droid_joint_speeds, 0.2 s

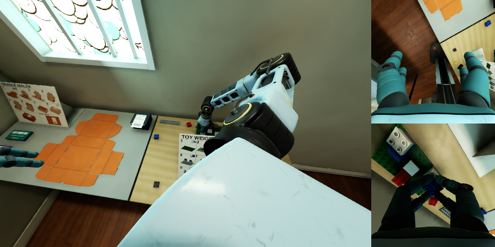R joints 29 91 -80 101 -101 40 115, 284 -485 886, 1 1 -100, 17 99 1, 3, tips 20 -8 130, 19 11 130, -19 9 130, -19 -12 130. L joints 111 42 -93 100 -73 98 -31, 458 152 1266, 0 0 -100, 0 -100 0, 112, tips 19 66 131, 19 -66 131, -19 -66 131, -19 66 131. Torso joints 872. Base. Head -52 54. Camera 98 -59 1563, 36 -46 -81, -79 -62 0

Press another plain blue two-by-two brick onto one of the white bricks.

[-0.03, -0.06, -0.02, -0.07, -0.02, -0.05, 0.00, 1.00, 0.000, 0.000, 0.000, 0.000, 0.000, 0.000, 0.000, 0.000, 0.000, 0.000, 0.000, 0.000, 0.00, 0.00, 0.00, 0.00, 0.00, 0.00, 0.00, 0.00, 0.000, 0.000, 0.000, 0.000, 0.000, 0.000, 0.000, 0.000, 0.000, 0.000, 0.000, 0.000, 0.000, 0.000, 0.000, 0.00, 0.00, 0.00]
